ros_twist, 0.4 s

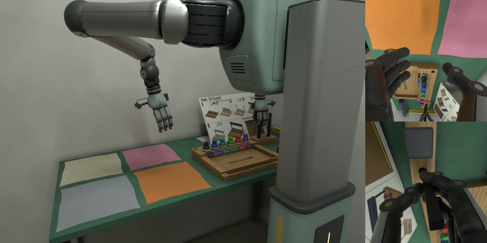R 478 -369 115, -4 1 -100, -100 8 4, 8, tips 0 -11 145, 23 -1 143, 0 15 148, -23 -1 143. L 445 224 214, 0 -17 -98, 100 -2 0, 54, tips 0 37 145, 23 -35 147, 0 -35 146, -23 -35 146. Base. Camera -478 554 490, 88 -41 -26, -43 -90 -3

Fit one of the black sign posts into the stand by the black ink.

right_twist: {linear: {x: 0.015, y: -0.001, z: 0.009}, angular: {x: 0.02, y: 0.18, z: -0.02}}
right_gripper: {position: 0.000}
right_thumb: {thumb_x: 0.000, thumb_y: 0.000, thumb_z: 0.000}
right_index: {index_x: 0.000, index_y: 0.000, index_z: 0.000}
right_middle: {middle_x: 0.000, middle_y: 0.000, middle_z: 0.000}
right_ring: {ring_x: 0.000, ring_y: 0.000, ring_z: 0.000}
left_twist: {linear: {x: 0.000, y: 0.000, z: 0.000}, angular: {x: 0.00, y: 0.00, z: 0.00}}
left_gripper: {position: 0.054}
left_thumb: {thumb_x: 0.000, thumb_y: 0.000, thumb_z: 0.000}
left_index: {index_x: 0.000, index_y: 0.000, index_z: 0.000}
left_middle: {middle_x: 0.000, middle_y: 0.000, middle_z: 0.000}
left_ring: {ring_x: 0.000, ring_y: 0.000, ring_z: 0.000}
cmd_vel: {linear: {x: 0.000, y: 0.000}, angular: {z: 0.000}}
